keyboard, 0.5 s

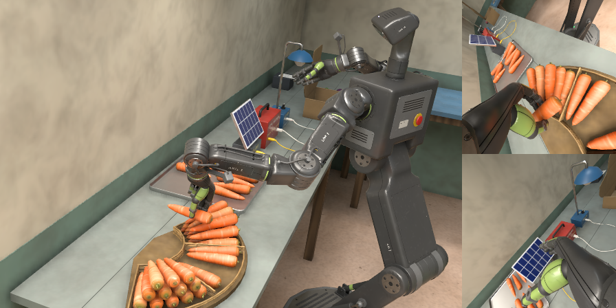R 323 527 1970, -82 49 -30, -21 24 95, 96, tips 15 -12 123, 21 106 124, 4 106 125, -13 107 122, -28 104 102. L -29 777 1309, -26 96 -13, -45 -24 -86, 26, tips 15 -26 124, 24 -67 126, 7 -66 125, -10 -42 56, -22 -42 50. Base. Camera 915, 4 41 91, 100 -9 0

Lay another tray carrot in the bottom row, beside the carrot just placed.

L> d44 f21 s99 k4 e1 x15
